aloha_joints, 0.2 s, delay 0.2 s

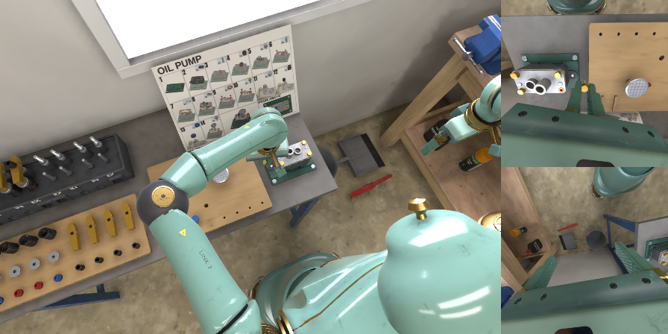R joints 59 93 -39 135 141 -120 84, 310 -381 236, 0 0 -100, 0 100 0, 110. L joints 103 18 -106 93 121 -90 86, 477 52 125, 0 1 -100, 25 97 0, 12. Torso joints 326. Base. Camera 189 211 953, 33 -13 -94, -38 -93 0
[1.795, 0.313, -1.857, 1.625, 2.113, -1.568, 1.498, 0.11, 1.025, 1.625, -0.682, 2.350, 2.464, -2.101, 1.469, 1.00, 0.326, 0.000, 0.000, 0.000]

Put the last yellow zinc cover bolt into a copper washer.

[1.803, 0.113, -1.918, 1.371, 2.180, -1.499, 1.933, 0.07, 1.026, 1.625, -0.681, 2.350, 2.465, -2.100, 1.469, 1.00, 0.326, 0.000, 0.000, 0.000]
